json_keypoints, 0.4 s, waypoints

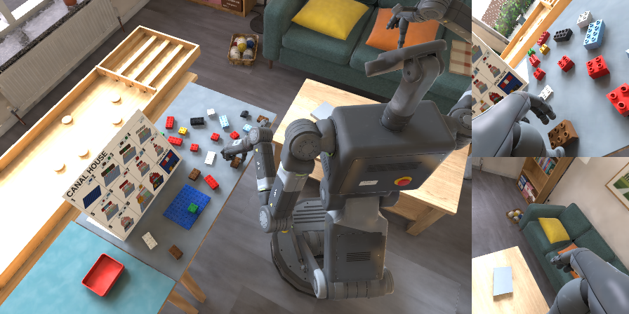R 452 -183 421, 0 0 -100, 100 0 0, 96, tips 15 -12 123, 21 106 124, 4 106 125, -13 107 122, -28 104 102. L 211 429 36, -16 8 -98, -43 -90 0, 43, tips 14 -18 124, 23 -76 125, 6 -76 125, -10 -40 66, -22 -39 59. Base. Camera -509 416 1207, 53 1 -85, -5 -100 -4
{"right": {"points": [452.1, -183.1, 541.4, 394.3, -182.7, 421.3, 510.3, -182.7, 421.5], "thumb": [14.9, -12.0, 123.1], "index": [21.1, 105.6, 124.2], "middle": [3.9, 106.3, 125.3], "ring": [-12.5, 106.7, 121.6], "little": [-28.1, 104.4, 102.2]}, "left": {"points": [230.6, 420.5, 154.4, 197.6, 400.9, 36.4, 224.9, 458.1, 36.3], "thumb": [14.4, -17.6, 124.1], "index": [23.5, -76.0, 125.1], "middle": [6.1, -76.1, 124.9], "ring": [-9.8, -40.4, 65.9], "little": [-21.6, -39.3, 59.2]}, "base": [0.0, 0.0, 0.000]}

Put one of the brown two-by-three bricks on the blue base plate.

{"right": {"points": [452.3, -183.3, 541.2, 394.4, -183.0, 421.1, 510.4, -183.0, 421.3]}, "left": {"points": [230.1, 420.5, 142.4, 197.3, 400.9, 24.3, 224.5, 458.0, 24.2], "thumb": [14.6, -17.6, 124.1], "middle": [6.1, -76.5, 124.9], "ring": [-9.9, -40.6, 65.2], "little": [-21.3, -39.6, 58.9]}, "base": [0.0, -0.1, 0.000]}
